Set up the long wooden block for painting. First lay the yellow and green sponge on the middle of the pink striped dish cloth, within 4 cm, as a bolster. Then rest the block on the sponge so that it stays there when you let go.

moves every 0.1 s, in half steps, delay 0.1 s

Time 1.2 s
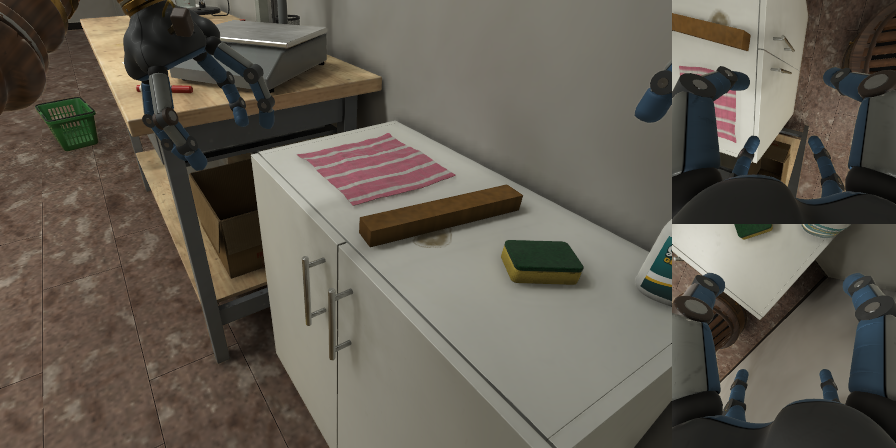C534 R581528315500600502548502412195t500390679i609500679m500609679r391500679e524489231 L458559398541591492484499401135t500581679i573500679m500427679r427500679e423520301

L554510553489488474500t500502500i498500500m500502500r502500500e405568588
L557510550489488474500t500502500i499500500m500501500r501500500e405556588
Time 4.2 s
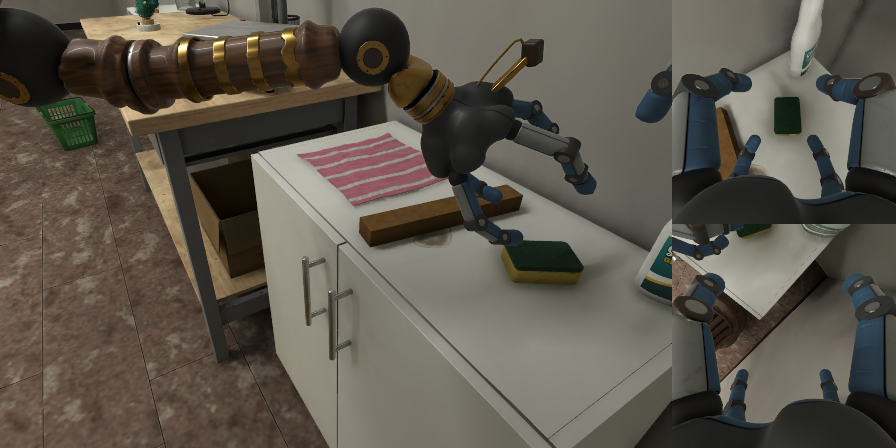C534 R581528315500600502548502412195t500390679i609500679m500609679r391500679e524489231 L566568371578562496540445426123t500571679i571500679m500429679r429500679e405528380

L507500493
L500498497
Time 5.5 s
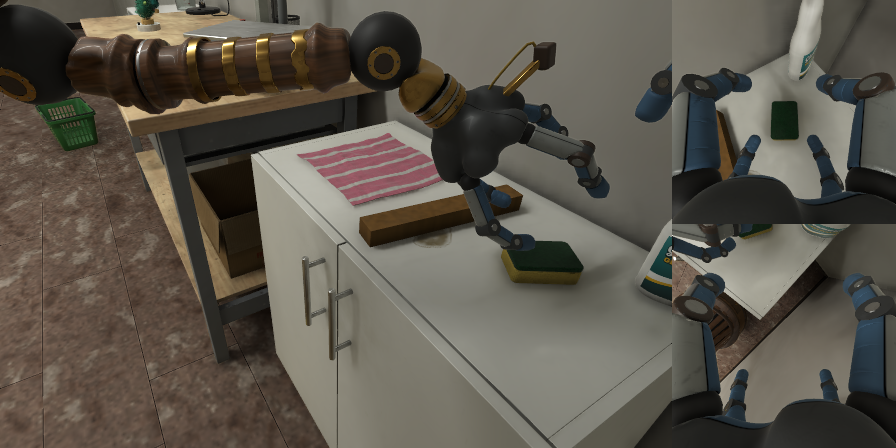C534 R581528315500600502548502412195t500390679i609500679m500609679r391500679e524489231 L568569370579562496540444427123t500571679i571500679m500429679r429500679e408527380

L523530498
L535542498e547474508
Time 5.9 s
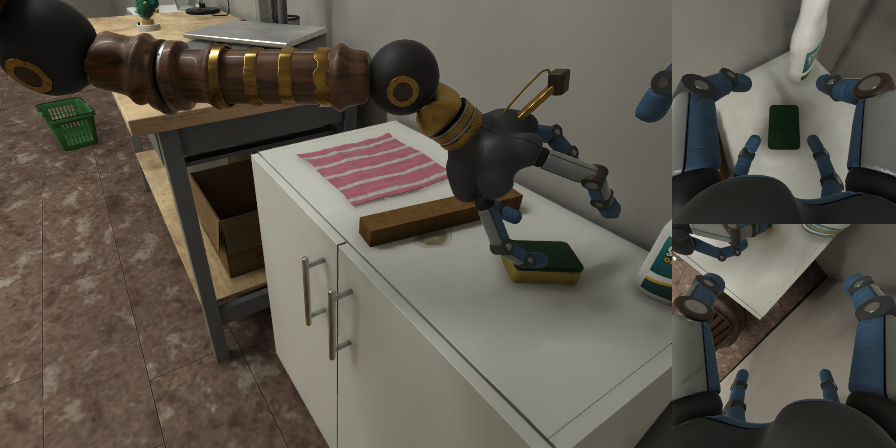C534 R581528315500600502548502412195t500390679i609500679m500609679r391500679e524489231 L576578370578562497541444428123t500571679i571500679m500429679r429500679e417523380

L522540500e541478496
L513528501e531482495
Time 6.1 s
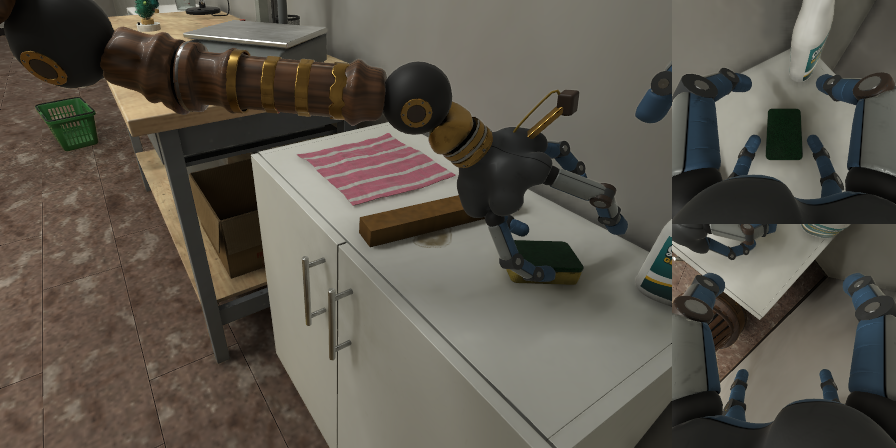C534 R581528315500600502548502412195t500390679i609500679m500609679r391500679e524489231 L579582370578562497541444428123t500571679i571500679m500429679r429500679e419522380

L507520500
L503512500
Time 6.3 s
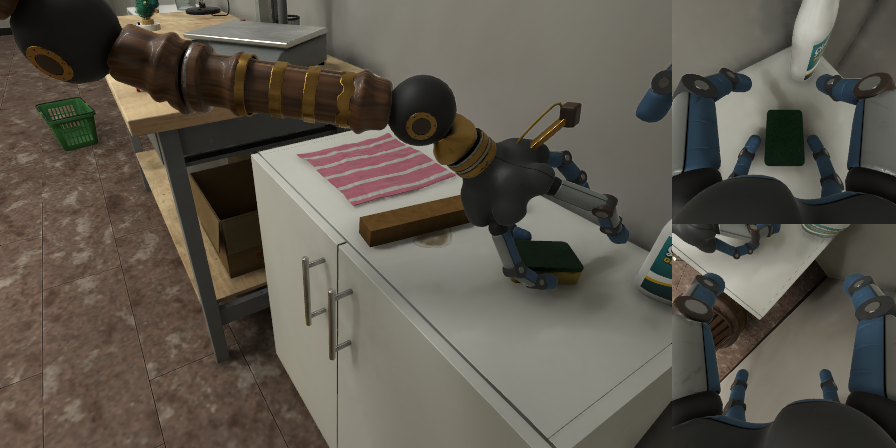C534 R581528315500600502548502412195t500390679i609500679m500609679r391500679e524489231 L580586370578562497541444428123t500571679i571500679m500429679r429500679e422521379

L500504500
hold
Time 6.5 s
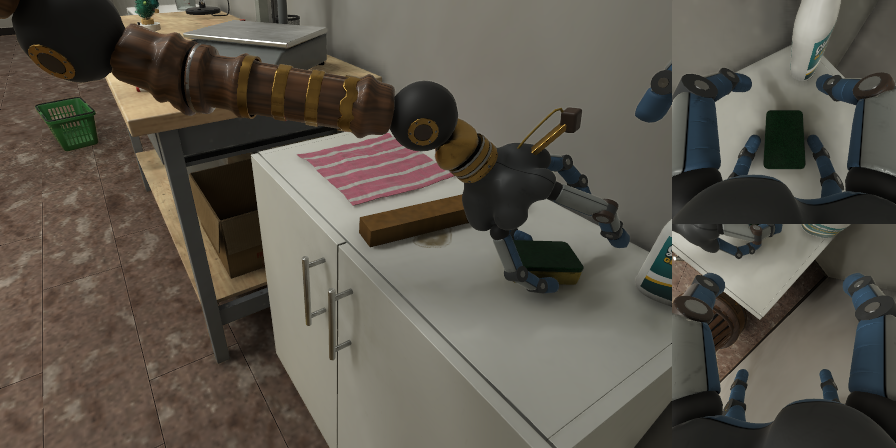C534 R581528315500600502548502412195t500390679i609500679m500609679r391500679e524489231 L580587370578562497541444428123t500571679i571500679m500429679r429500679e423520379

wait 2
Lt500494500i494500500m500506500r506500500
Lt500489500i489500500m500511500r511500500
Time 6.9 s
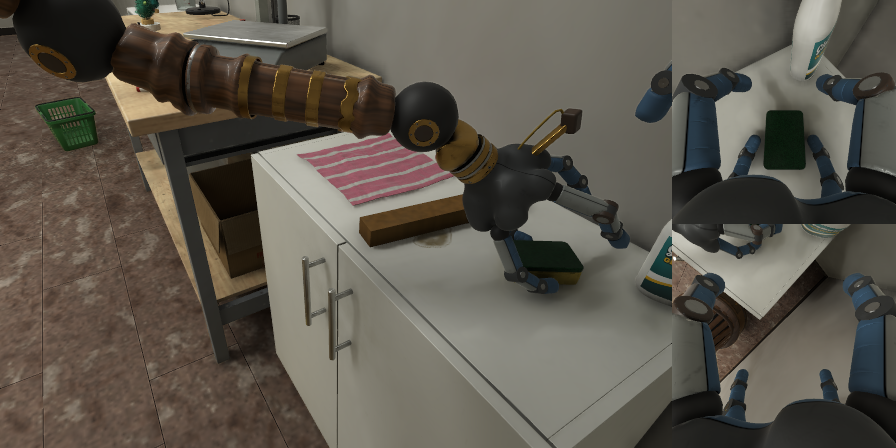C534 R581528315500600502548502412195t500390679i609500679m500609679r391500679e524489231 L581587370578562497541444428123t500571679i571500679m500429679r429500679e423520379

Lt500488500i488500500m500512500r512500500
Lt500488500i488500500m500512500r512500500
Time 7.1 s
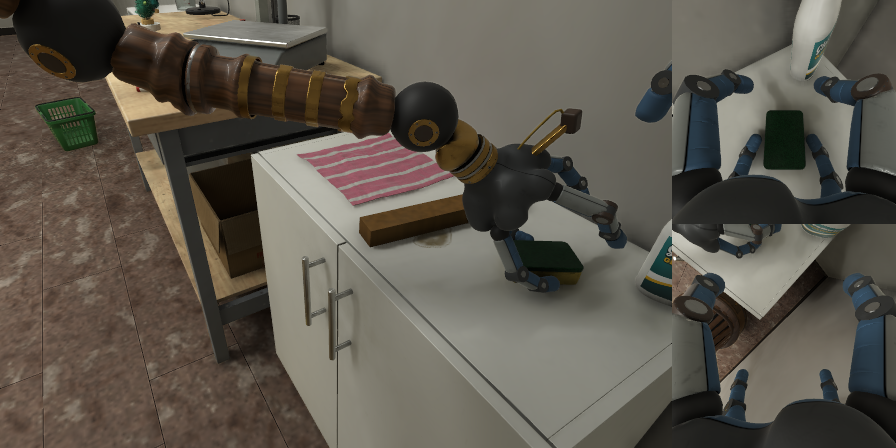C534 R581528315500600502548502412195t500390679i609500679m500609679r391500679e524489231 L581587370578562497541444428112t500565679i566500679m500434679r434500679e423520379

Lt500497499i495500499m500505499r505500499
Lt500490498i485500497m500515497r515500497
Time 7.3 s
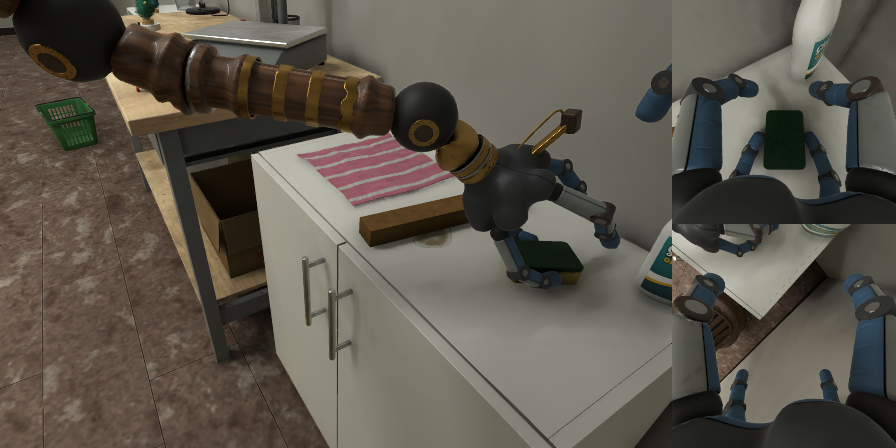C534 R581528315500600502548502412195t500390679i609500679m500609679r391500679e524489231 L581587370578562497541444428094t500556679i557500679m500442679r443500679e423520379

Lt500497500i497500500m500504500r504500500
Lt500495499i493500499m500507499r507500499
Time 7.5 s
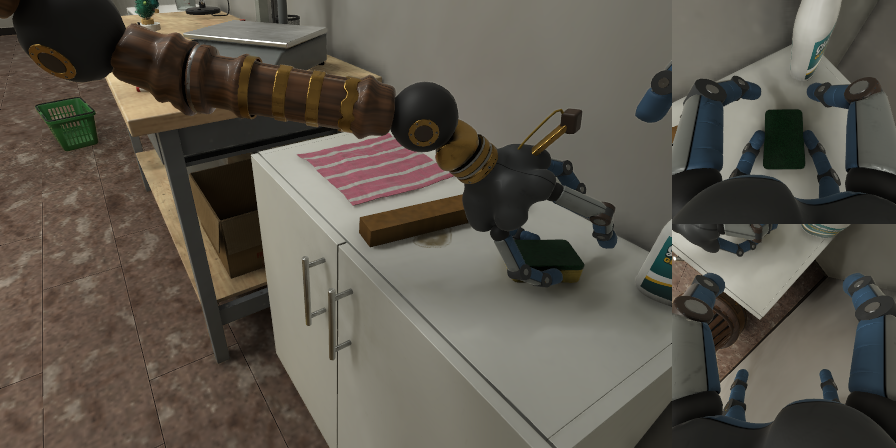C534 R581528315500600502548502412195t500390679i609500679m500609679r391500679e524489231 L581587370578562497541444428090t500555678i554500678m500445678r445500678e423520379

Lt500502501i503500501m499498501r498499501
Li503500501m498499501r499498501
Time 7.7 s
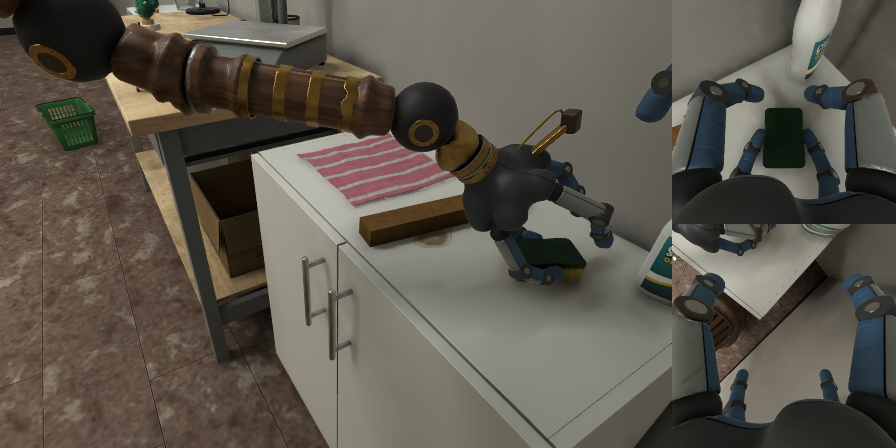C534 R581528315500600502548502412195t500390679i609500679m500609679r391500679e524489231 L581587370578562497541444428083t500551678i550500678m501448678r448501678e423520379

Lm498498501r498498501
hold
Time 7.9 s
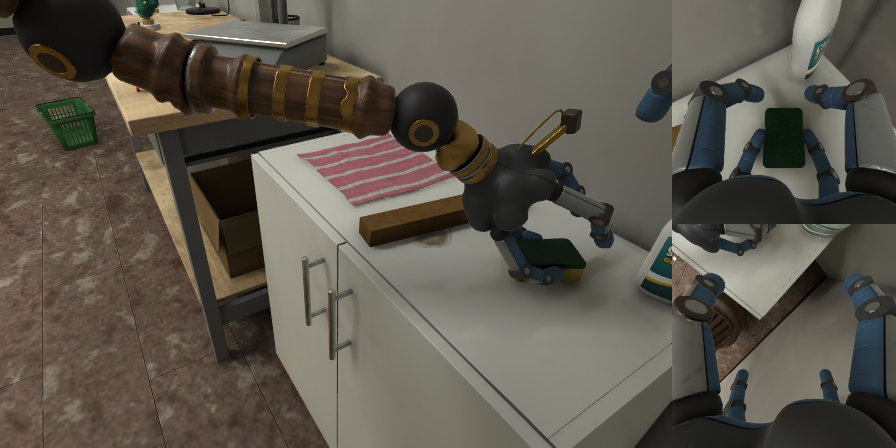C534 R581528315500600502548502412195t500390679i609500679m500609679r391500679e524489231 L581587370578562497541444428087t500553679i552500678m501446679r446501679e423520379

hold
Lm498501500
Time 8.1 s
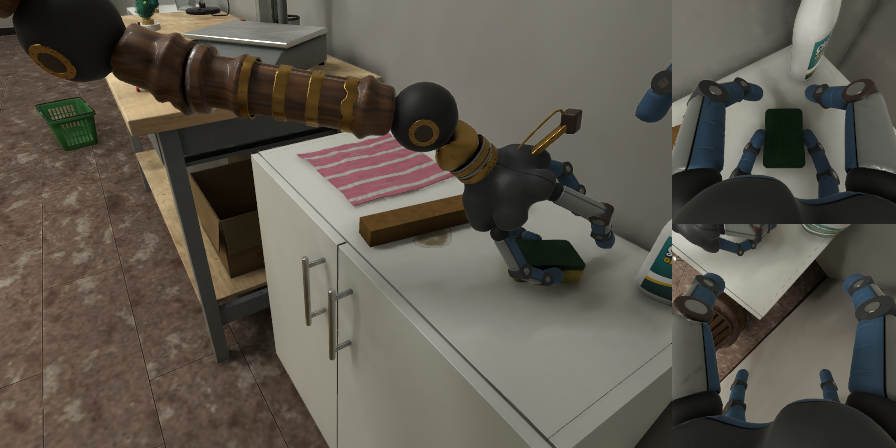C534 R581528315500600502548502412195t500390679i609500679m500609679r391500679e524489231 L581587370578562497541444428088t500553679i553500679m500445679r445500679e423520379

L497492502r502498500
L497482502m499502500
L493468507
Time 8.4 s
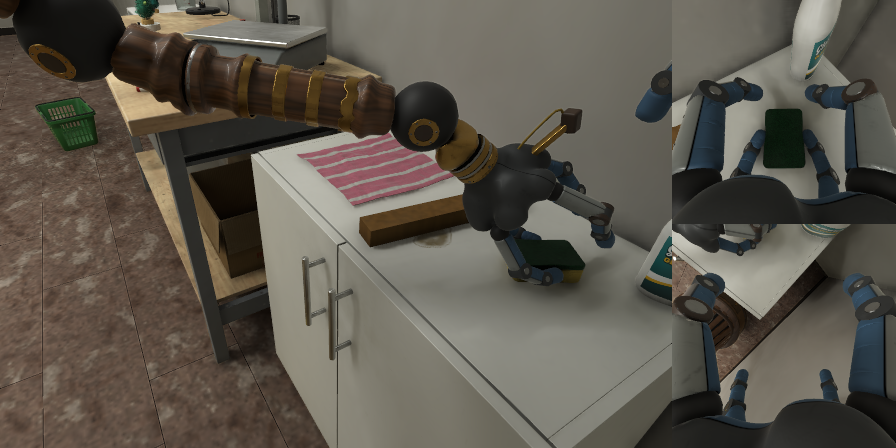C534 R581528315500600502548502412195t500390679i609500679m500609679r391500679e524489231 L581586370579562497541444428089t500553679i553500679m500445679r445500679e423520379

L485452518m499503499r502499499
L474442536500496500500r503499499e477504523
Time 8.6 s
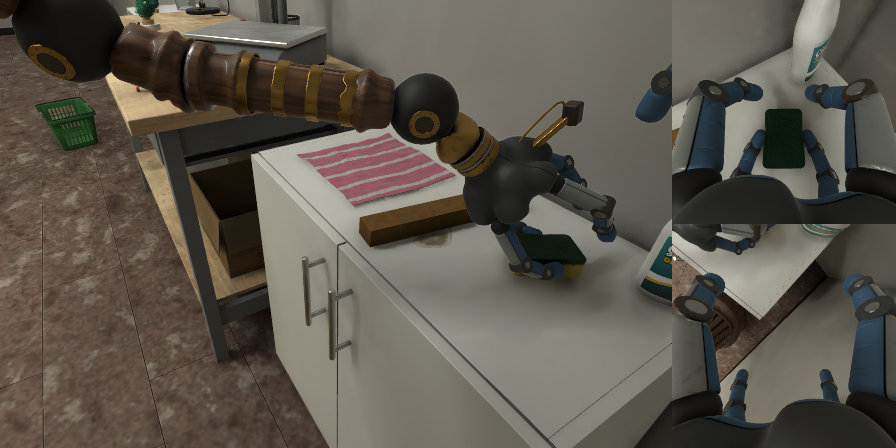C534 R581528315500600502548502412195t500390679i609500679m500609679r391500679e524489231 L580583370578562497541444428088t500553679i553500679m500445680r445500680e422520379

L459446560500492500500e464510525
L449458577500486500500e455516517
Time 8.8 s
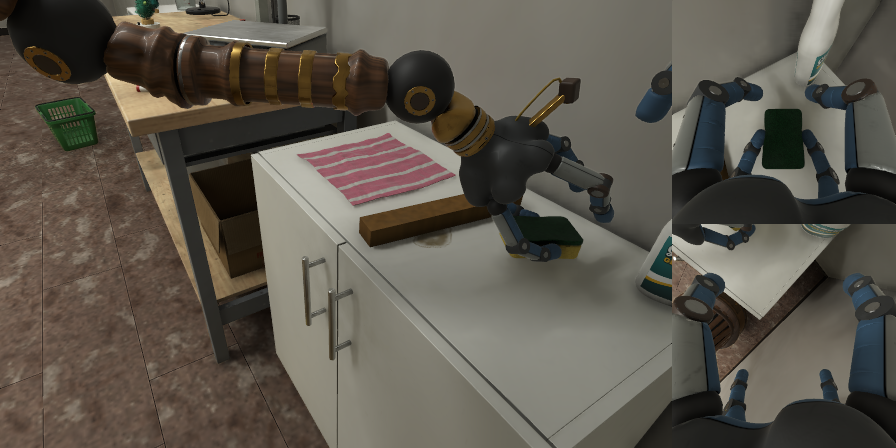C534 R581528315500600502548502412195t500390679i609500679m500609679r391500679e524489231 L578577374579562498542445428087t500553679i553500679m500446679r446500679e418522382

L445468585500482500500e455520505
L441478587500478500500m499502499e456520497
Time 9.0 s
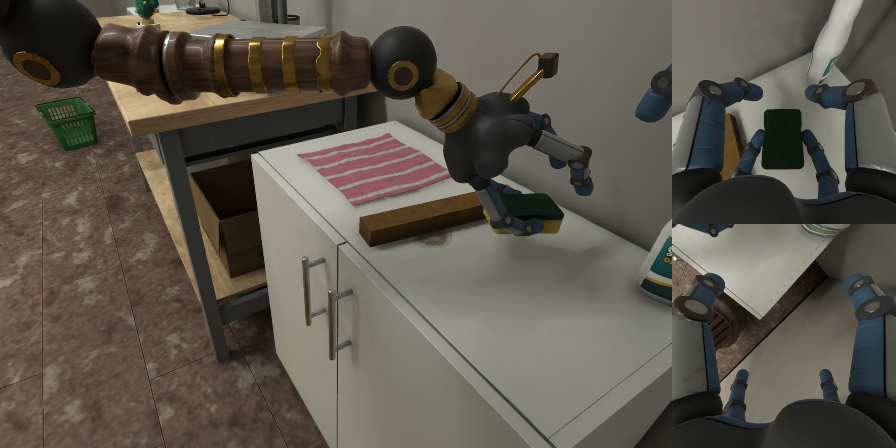C534 R581528315500600502548502412195t500390679i609500679m500609679r391500679e524489231 L573572382579562502545445430087t500553679i553500679m500446679r446500679e412524383

L443486589500476500500r503500499e459518494
L441492590500476500500e463518492
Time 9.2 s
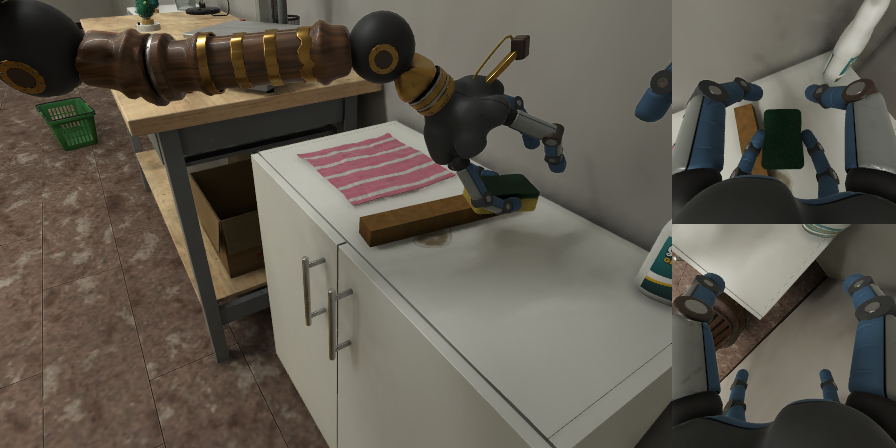C534 R581528315500600502548502412195t500390679i609500679m500609679r391500679e524489231 L566570392578562508551444434087t500553679i553500679m500446679r446500679e406527383

L441496590500478500500m499502500e465516492
L441498590500478500500e470514492
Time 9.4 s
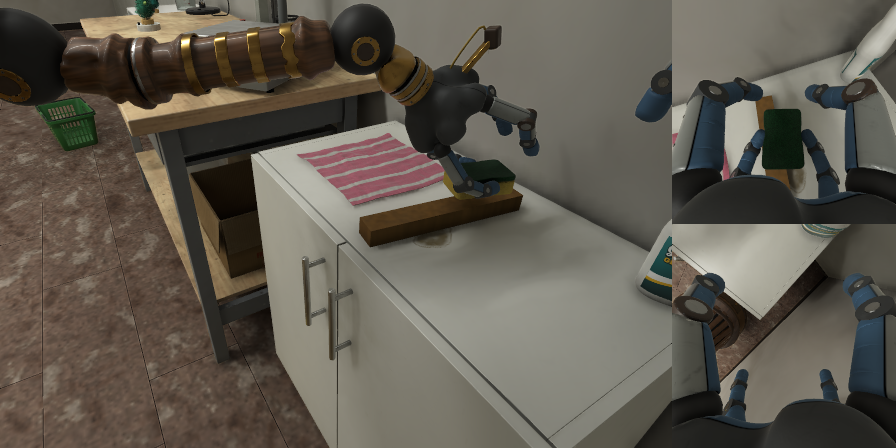C534 R581528315500600502548502412195t500390679i609500679m500609679r391500679e524489231 L560569402577562515556444439087t500553679i553500679m500447678r447500679e402529381

L441500590500476500500e474510491
L441502590501476502500e478508493
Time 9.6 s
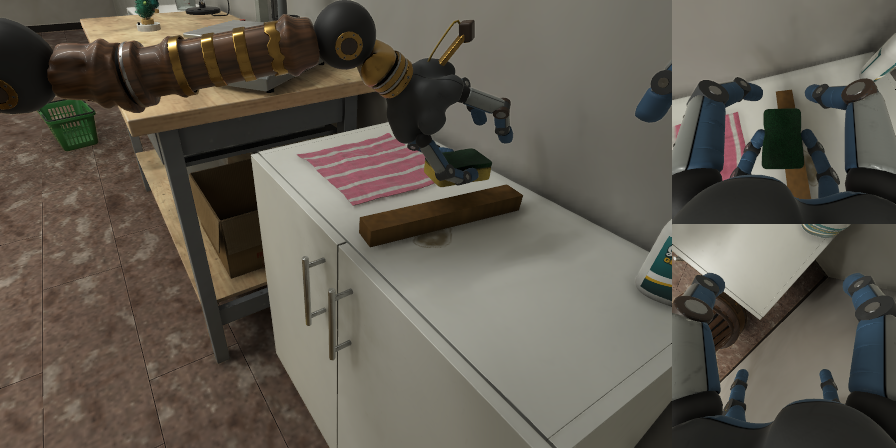C534 R581528315500600502548502412195t500390679i609500679m500609679r391500679e524489231 L554568412576562521561444444087t500553679i553500679m500447679r447501678e397531380

L441504590503476500500r502498500e481506497
L443508589502476499500
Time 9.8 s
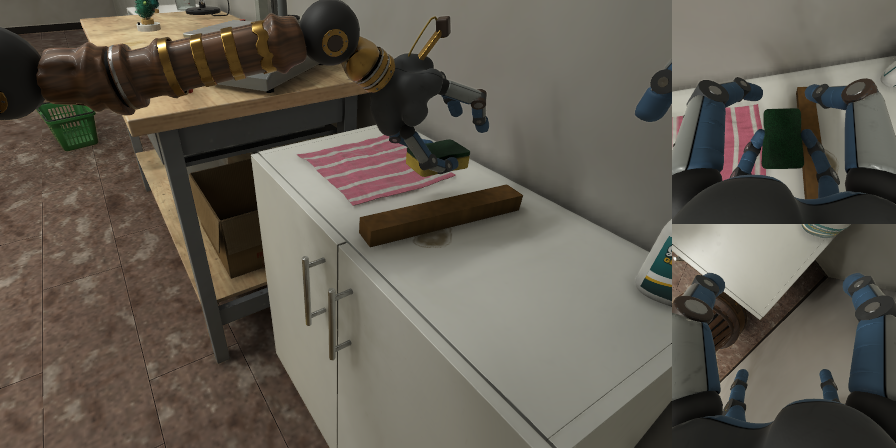C534 R581528315500600502548502412195t500390679i609500679m500609679r391500679e524489231 L547569423573562527566444449087t500553679i553500679m500447679r447501678e394532379

L443510589500476500500
L443516586500478500500
